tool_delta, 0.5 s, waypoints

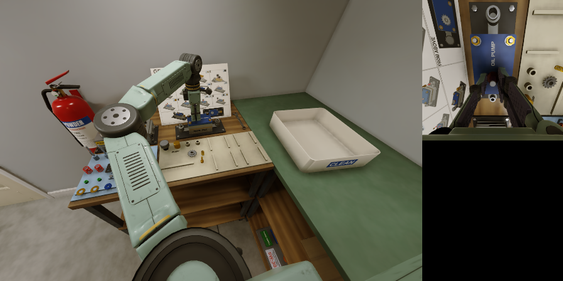R -80 417 604, 0 100 0, 22 0 -98, 21. Camera 511, 0 70 71, 100 0 0

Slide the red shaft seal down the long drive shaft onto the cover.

R500499500500500500510
